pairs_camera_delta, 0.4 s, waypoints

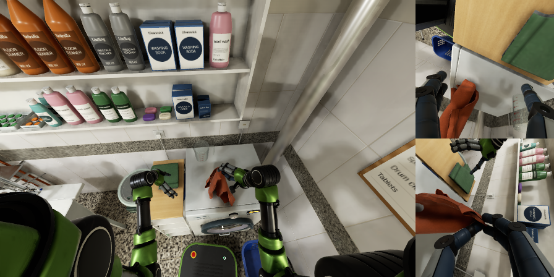R 67 152 679, -70 -16 69, -32 -80 -50, 0, tips 0 -10 144, 12 3 146, -12 3 146. L -216 271 818, 45 56 69, -39 -58 72, 126, tips 0 75 145, 12 -73 146, -12 -74 147. Base. Head 5 48. Camera 1823, 0 -67 -74

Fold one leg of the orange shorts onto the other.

R: position x=+0 y=+0 z=+0 rotation rx=+0.0 ry=-0.1 rz=+0.0 thumb thumb_x=+0 thumb_y=+16 thumb_z=-8 index index_x=+0 index_y=-15 index_z=-8 middle middle_x=+0 middle_y=-12 middle_z=-6 | L: position x=+0 y=+0 z=+0 thumb thumb_x=+0 thumb_y=+0 thumb_z=+1 middle middle_x=+0 middle_y=+0 middle_z=+0 | base forward=+0 left=+0 turn_left=+0.0
